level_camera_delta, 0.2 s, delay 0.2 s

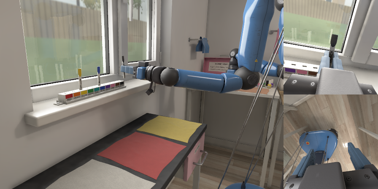R 607 257 1316, -4 100 -3, 69 5 72, 87. L -78 91 915, -86 -10 50, 50 0 87, 11. Base. Camera 1163, 0 23 97, 100 0 0

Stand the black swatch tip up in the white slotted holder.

R500500500 L476508508504500507498 B500500500
